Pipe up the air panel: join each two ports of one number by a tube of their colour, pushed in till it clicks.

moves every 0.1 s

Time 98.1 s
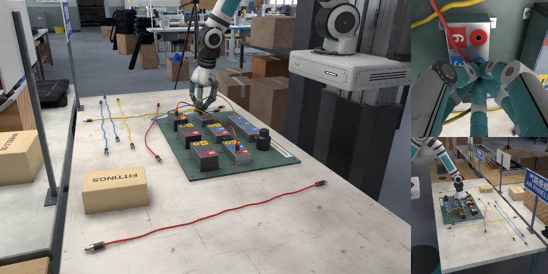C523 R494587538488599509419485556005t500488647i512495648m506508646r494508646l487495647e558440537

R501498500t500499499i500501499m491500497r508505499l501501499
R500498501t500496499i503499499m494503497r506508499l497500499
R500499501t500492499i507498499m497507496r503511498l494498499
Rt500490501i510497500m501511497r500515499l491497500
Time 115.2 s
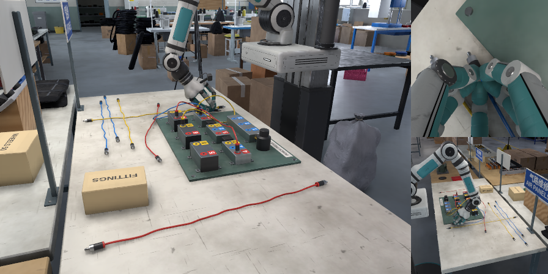C523 R503600576564577508424564490006t500489646i511496646m507509646r494509646l490497647e503460584

R500488501t500506497i491503495m494493495r506492495l510503494
R500491501t500507496i489504493m493491493r507491493l512504493
Rt500499501i500500501m499500501r499500501l500500501
Rt500499501m499501501r499501501l499500500
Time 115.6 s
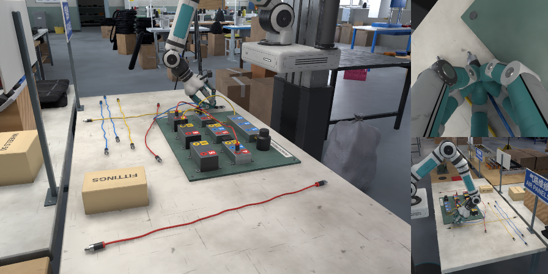C523 R503597576564577508424564490007t500489646i511496647m508509647r493509647l489496647e505457585

hold
Ri498501499l501500499
R501497501m498499499r501498499
R501493500
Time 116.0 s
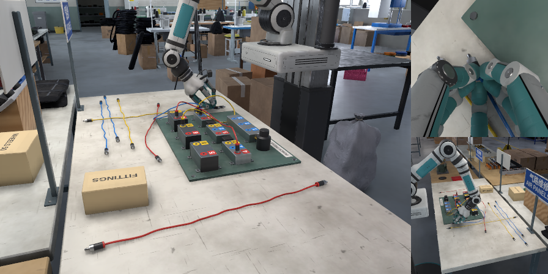C523 R503597576564577508424564490008t500488647i511496648m507510647r492510648l488496647e505457585

R501487500m497499499
R501482501m497498499r502497498
R501485502
R500493501m497498498r503497498
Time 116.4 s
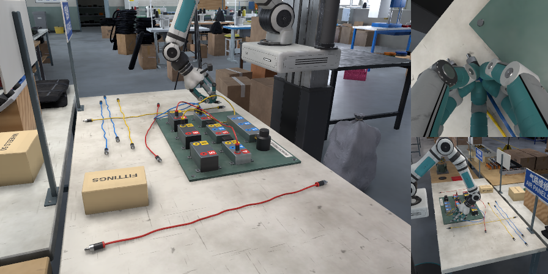C523 R503591576564577508424564490008t500488647i511496648m507509647r492510647l488496647e509453586

hold
hold
hold
R501487501500500503500r504497497
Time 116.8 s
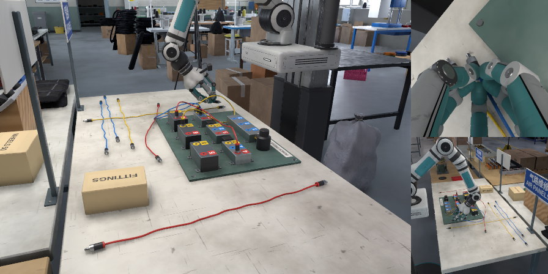C523 R503590575563577508424564490008t500488647i511496648m507509647r493510647l488496647e509453586

R501473501501501506500
R503460501502503509500r504496497
R503452500503504512500
R506452491503504515500m496498498
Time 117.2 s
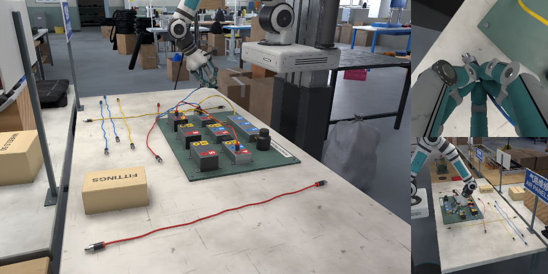C523 R503572575550586508414550496007t500488647i511496648m507509647r493509647l488496647e525438590

R511457480503505517500r505496497
R515466469503506519500
R520480458503507520500
R523491452502507521500
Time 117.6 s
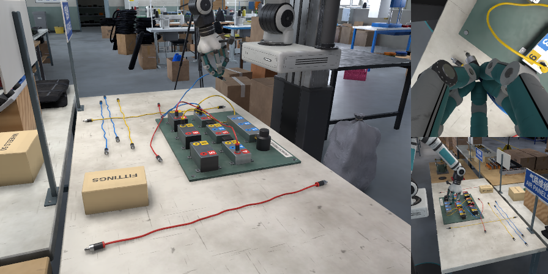C523 R510560559523597509403522506007t500488647i511496648m507509647r493509647l488496647e552427594

R523497451501507521500r505496497
R522500453500507520500r506496497
R520506456499507519500
R518512459499506517500
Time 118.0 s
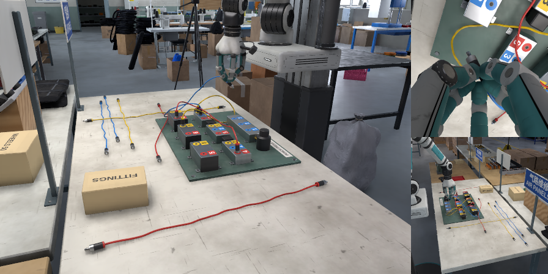C523 R519562538493599509402491516007t500488647i512496648m507509647r493509647l488496647e562426593

R515522467499506516500
R510534478499505514500m495498497
R507540487498504512500
R503536495498503509500
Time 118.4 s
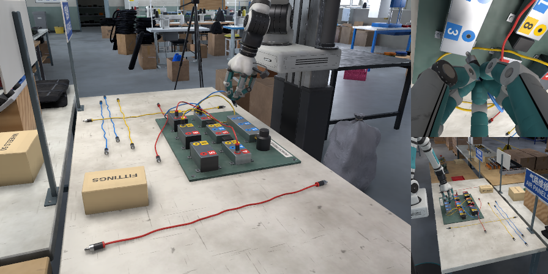C523 R523577529473596509407472523006t500488647i512496648m507509647r494509647l488496647e559430577

R501527500499502505500
R500513502499501502500
R500503502m494498498
hold
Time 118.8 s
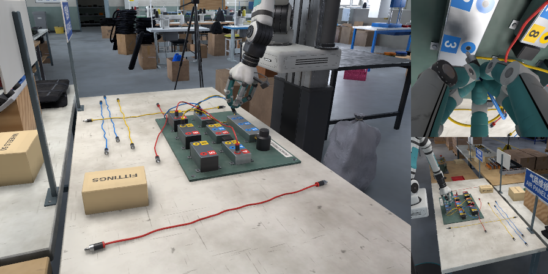C523 R523582529470595508408469525006t500488647i512496648m507509647r494509647l488496647e558433570

hold
Rm494498497
hold
Rm494498497
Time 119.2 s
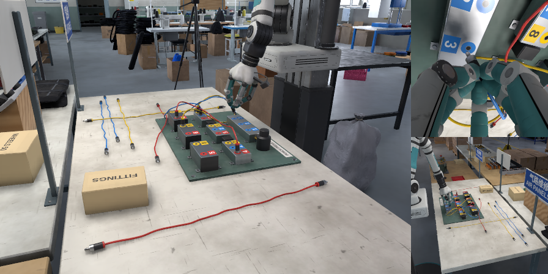C523 R523582529470595508408469525006t500488647i512496648m507508647r494509647l488496647e558433570

hold
Rm493498497
R500499501
Rr506496496
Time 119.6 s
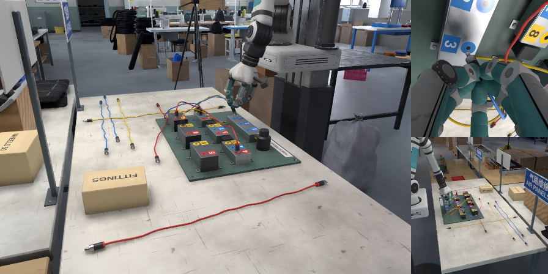C523 R523582529470595508408469525006t500488647i512496648m507508647r494509647l488496647e558433570

hold
hold
hold
R500502500
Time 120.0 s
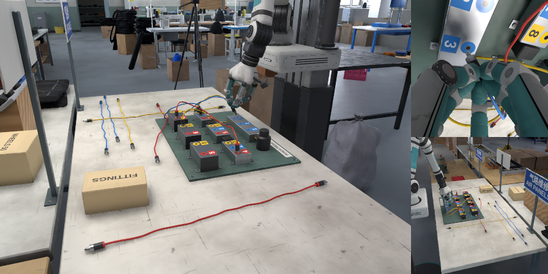C523 R523582529470595508408469525006t500488647i512496648m507508647r494508647l488496647e558433570

R499505499
R499505500m493499497
R498504502
R498503504r506497497
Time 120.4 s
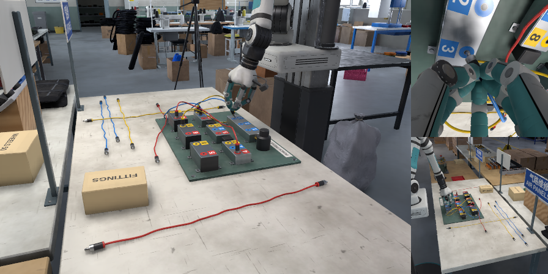C523 R522584529470595508408469525006t500488647i512496648m507508647r494508647l488496647e557434568

R498503504
R499502504
R499502503m492499497
R499502502
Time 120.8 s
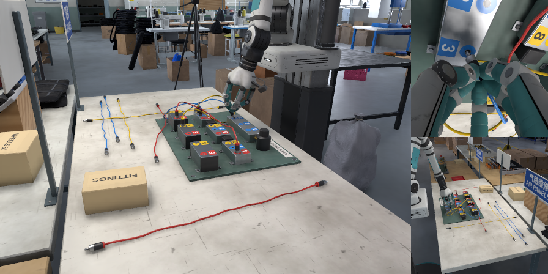C523 R522586530470595508408469525006t500488647i512496648m506509647r494509647l488496647e556435567

R501502501
R504501500
R506500500
R505500501
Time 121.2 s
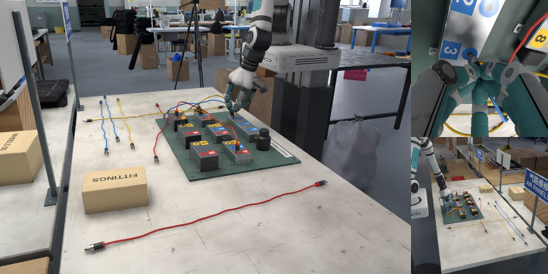C523 R523586529470595508408469525007t500488647i512496648m506509647r494509647l488496647e556435567

R503500501m493497497r506496496
hold
hold
Rr507495496
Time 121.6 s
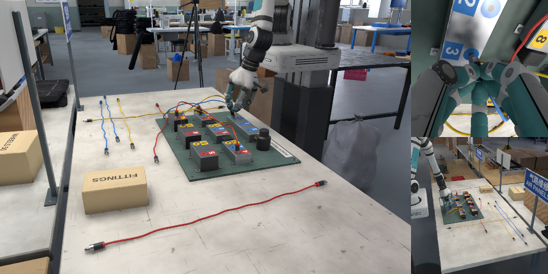C523 R523586529470595508408469525007t500488647i512496648m506509647r493509647l488496647e557435567

hold
hold
R501500501499500498500
R502500501499500496500m493496496
R502500501499500495500
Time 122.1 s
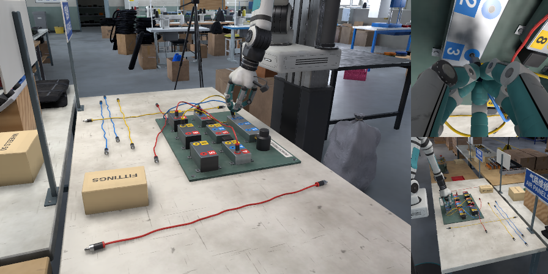C523 R524586529473596507407472525007t500488647i512496648m506509647r493509647l488496647e556434568

R502500501498500494500
R502500501498500493500
R502500501498500493500
R502501500498500494500r508495496
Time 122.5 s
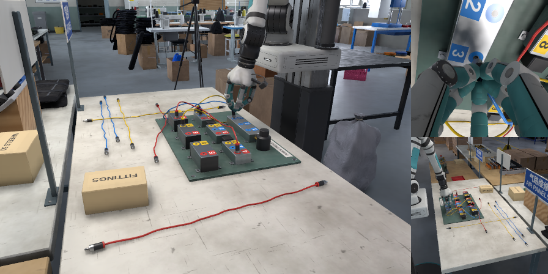C523 R524585529482598505405481525006t500488647i512496648m506509647r493509647l488496647e555434570

R502502501498500495500
R501504501
R500507502
R501509502500500499500
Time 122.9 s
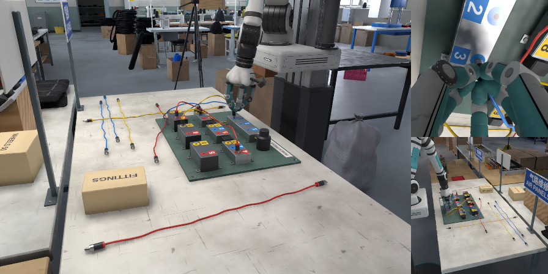C523 R525586529485599504405485526006t500488647i512496648m506508646r494508646l488496647e554434570

R501510502
R501513502m493497497
R501514502
R501511502r507497497
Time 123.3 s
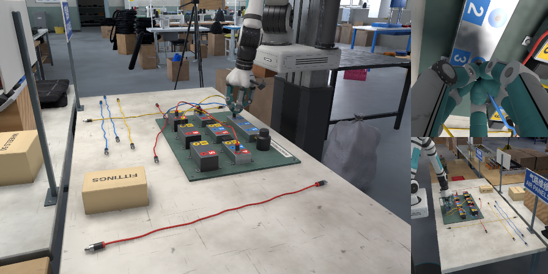C523 R525587529485599504405485526004t500488647i512495648m506507645r494506645l488495648e553434569

Rr507499498
Rm493500499
Rr507500499
hold
Rm493501500r508501500
hold
Rr508502500
Rm493502500
Rr507503500
Rm494503500
Rr507504500
hold
Rm494504500r507504500
Rr507505501
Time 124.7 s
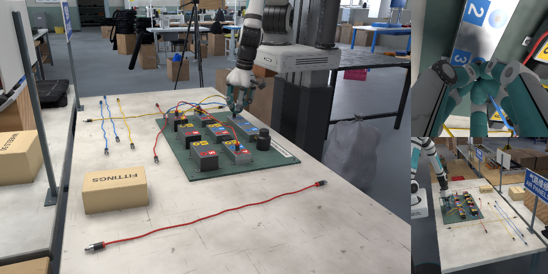C523 R525587529485599503405485526004t500488647i512495648m506507646r494507646l487495648e553434569

R500507502
R500503502m494504501r507505501
R499500501i498501499m494504501r507505501
R499497501t500500499i499501499m495505500r506506500l501501499
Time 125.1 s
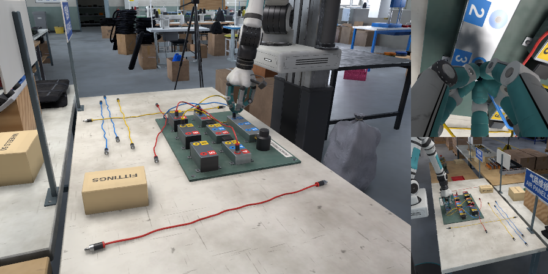C523 R525587529486599504405485526007t500488647i512496648m506510648r494509648l488496648e554434569

R499496501t500497499i502500499m497507499r504508499l498500499
Rt500493500i506498499m500510498r501511498l494498499
Rt500490500i509497499m503512498r498514498l491497499
Rt500489500i511496500m506515498r496516498l489496500
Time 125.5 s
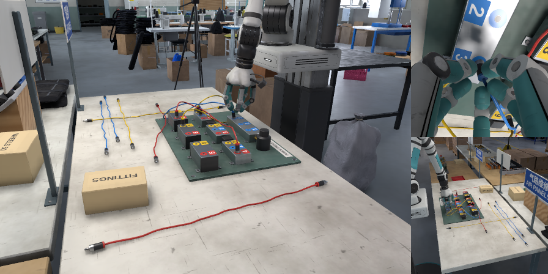C523 R525586529486599504404486526024t500480647i518494646m509518646r492518646l482494646e554434570

Rt500489500i512496500m508516498r492517498l489496500
Rt500489500i512496500m511516498r489516498l489496500
R500499501t500489500i511496500m510507501r489508500l489496500
Rm506500502r493500502
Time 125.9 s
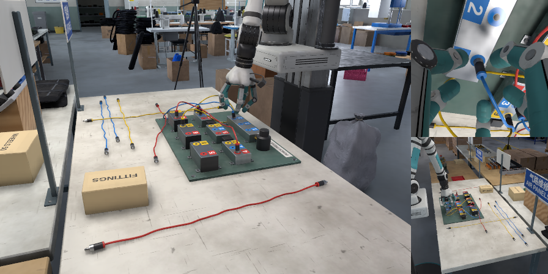C523 R525586529486599504404486526058t500467646i531490646m520533645r481534644l469490646e554434570

Rr497496502
hold
R501497501
R501493501i501500500
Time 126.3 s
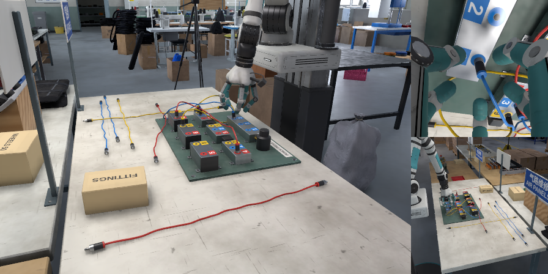C523 R525585529486599504404486526057t500464646i534489646m521530646r479530646l466489646e554433571

R499484502500499500500
R497475503501497500500
R485470510503492500500
R470470519506487500500
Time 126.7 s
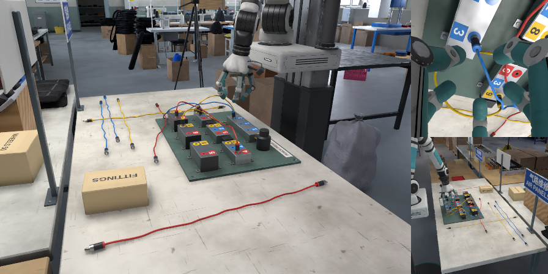C523 R520574532486599506403485517056t500464646i534489646m521530646r479530646l466489646e557429580

R458479526508484499500
R451491530509481499500
R448498532510479498500
R448501533511477498500
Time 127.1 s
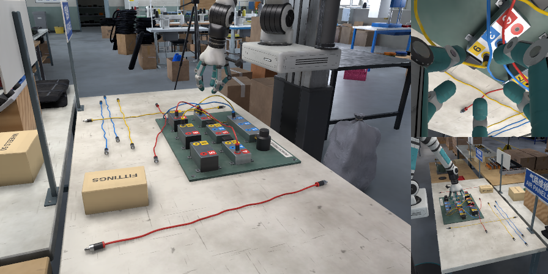C523 R498570545486598515402488485056t500464646i534489646m521530646r479530646l466489646e552429584

R448501532512475497500
R448500532513474496500
R448501532513473496500
R449504532513473495500
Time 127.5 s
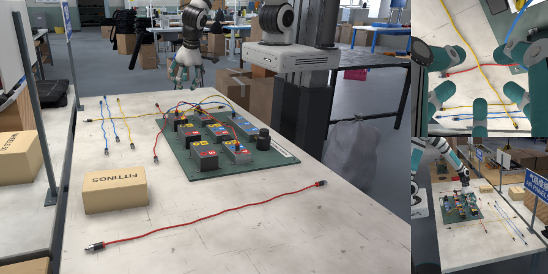C523 R475570558484595526415501447056t500464646i534489646m521530646r479530646l466489646e540433582

R449507532514473493500
R449509532514472492500
R449510531514472492500
R450512531514473491500
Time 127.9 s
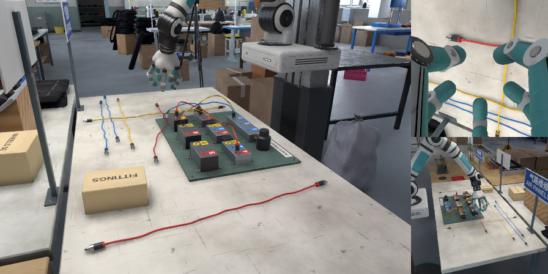C523 R452574572483590539446524420056t500464646i534489646m521530646r479530646l466489646e525441581

R450513532514475490500
R449513532514476490500
R449513531513476489500
R450513531513478489500
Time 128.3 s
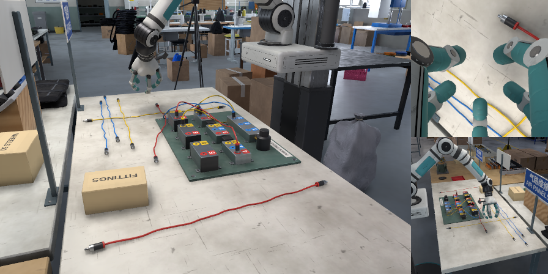C523 R429580586482585550483548414056t500464646i534489646m521530646r479530646l466489646e510453581

R450514531512480490500
R449514531511481490500
R450513531510483490500
R453513530508486491500
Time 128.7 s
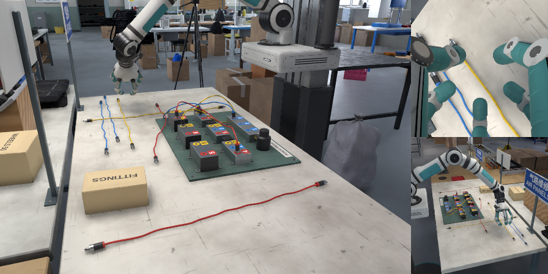C523 R407585599481579558514561422056t500464646i534489646m521530646r479530646l466489646e497469584

R462510524506490494500
R473507517504493497500
R485504509502496499500
hold
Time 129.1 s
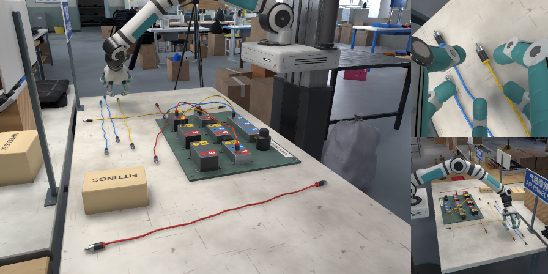C523 R396588605480577561524564427056t500464646i534489646m521530646r479530646l466489646e490480587

hold
hold
hold
hold
R498511509500499500500t500502500i498501500m500498500r500498500l502501500
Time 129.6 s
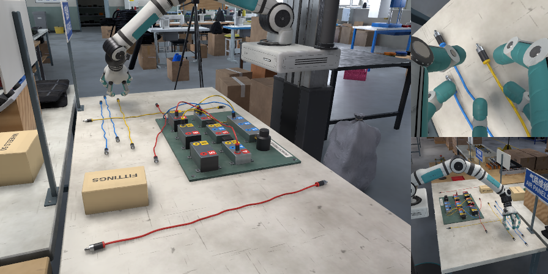C523 R396588605480577561524564427056t500464646i534489646m521530646r479530646l466489646e490481587

R496521517t500506500i495502500m498495500r502495500l505502500
R496523517500499500500t500509500i491503500m496493500r505493500l508503500
R497519512t500505500i494502500m494492500r506492500l506502500
R499516507500499501500t500505500i495501500m497497500r503497500
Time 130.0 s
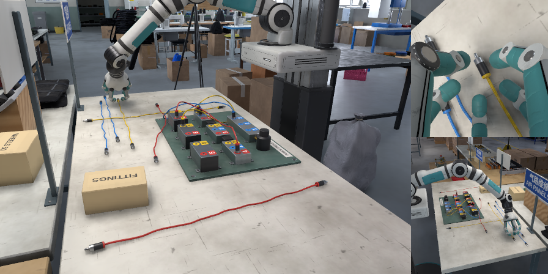C523 R395597611480577561525564427042t500472646i528491647m518524646r483524646l472491646e487487590

R500512502t500505500i495502500m497497500r503496500l505502500
R502507499t500508500i492502500m497495500r503495500l507502500
R502503498t500510500i490503500m495494501r505493501l510503500
R502502499t500511500i489504500m493493501r506492501l511504500
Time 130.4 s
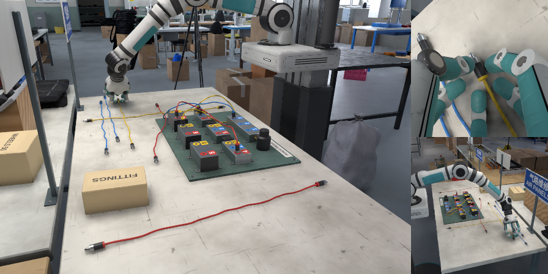C523 R394601611478577560525564428026t500480647i521493647m514517646r487517646l479493647e487490589

R501502499i490504500m493492501r507492501l511504500
R501502499t500505500i495502500m497497500r504496500l505502500
R502501499t500503500i496501500m497497500r504497500l505501500
R502501499t500509496i487504493m492491493r509490493l512504493
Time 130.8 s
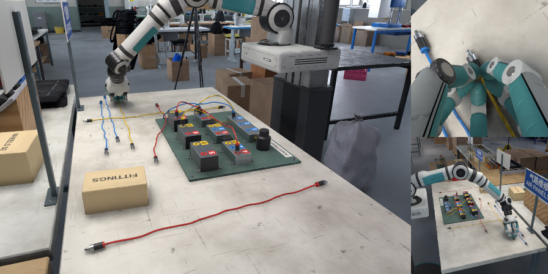C523 R395602611478577560525564428010t500488647i513496647m509510647r491510647l487496647e487490589

R502501499t500518489i475508482m484480483r516480482l525508482
Rt500501500i499500500m498499500r501500500l501501500
R501499500t500499501r500501501l499500501
Rt500502499i496501498m497498498r503496498l504501498
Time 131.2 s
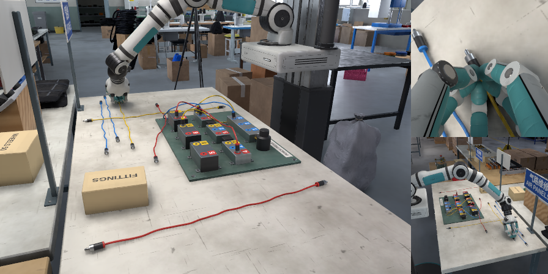C523 R395602610478577561525564428007t500489647i511496647m508509647r493509647l489496647e487490589

Rt500501500i499501499m498500500r501500500l501500500
R501498500
R501495501l501501500
R501492501t500501499r502500499
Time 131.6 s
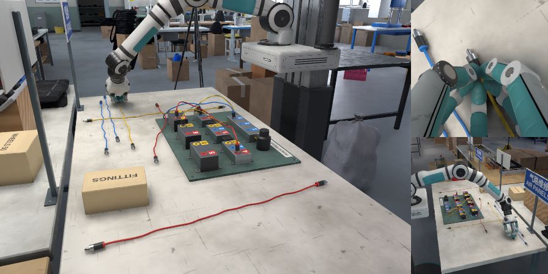C523 R395602610478577560525564428008t500488647i512496647m508510647r492510648l488496648e487490589

R500489501m497499499r503499498
R500486500m497498499r503498498
R501484501r504498498
R501480501m497498499
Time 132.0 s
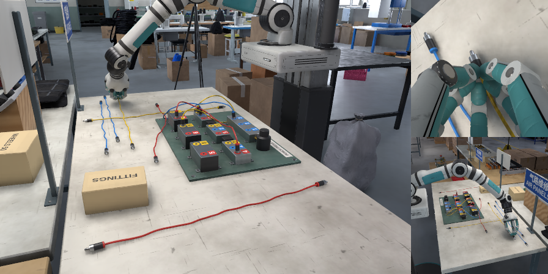C523 R395596610478577560525564428009t500488647i512496647m507510648r492510648l488496648e488486589

R501480501m496497498r505497498
R501487500
R501495500r505497497
Rr505497497
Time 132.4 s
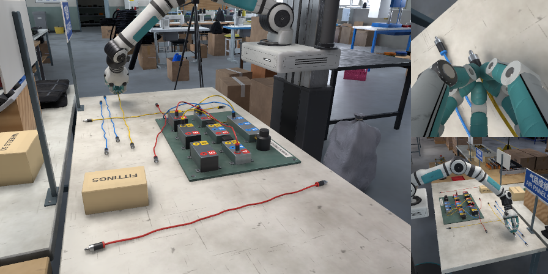C523 R395591610478577560525564428008t500488647i512496647m507509648r492510648l488496648e489482589

Rm496497497
Rr506497497
hold
Rm495497497r506496496
